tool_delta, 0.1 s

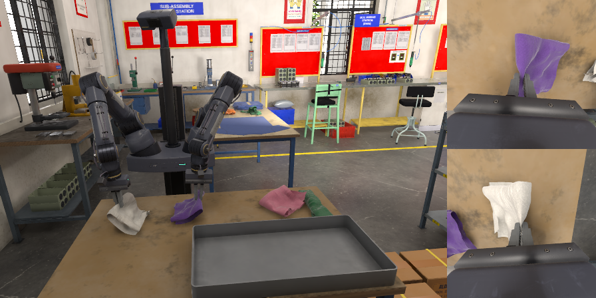R -442 580 1053, 7 100 1, -100 7 -1, 4. L -121 584 1109, -7 100 0, -100 -7 -6, 9. Base. Camera 665, -1 32 95, 100 3 0

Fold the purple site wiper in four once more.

R501491484498500499496 L501508483502500499496 B500500500
